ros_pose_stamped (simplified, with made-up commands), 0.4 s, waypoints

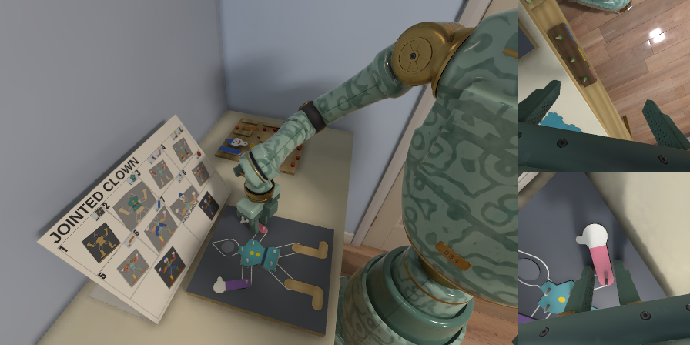R 378 -326 33, 0 1 -100, -95 -32 0, 27. L 412 120 178, 0 0 -100, 0 100 0, 110. Base. Camera 596 7 603, -39 -61 -69, -85 53 1
right_pose: {position: {x: 0.3783, y: -0.3263, z: 0.0335}, orientation: {x: -0.812, y: 0.584, z: 0.002, w: 0.004}}
right_gripper: {position: 0.0271}
left_pose: {position: {x: 0.4117, y: 0.1196, z: 0.1776}, orientation: {x: 0.000, y: -1.000, z: 0.000, w: 0.000}}
left_gripper: {position: 0.1100}
base: {forward: 0.0000, left: 0.0000, turn_left: 0.000}

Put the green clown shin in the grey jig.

right_pose: {position: {x: 0.3751, y: -0.3299, z: 0.0796}, orientation: {x: -0.812, y: 0.584, z: 0.002, w: 0.005}}
left_pose: {position: {x: 0.4116, y: 0.1195, z: 0.1778}, orientation: {x: 0.000, y: -1.000, z: 0.000, w: 0.000}}
base: {forward: 0.0000, left: 0.0001, turn_left: 0.000}
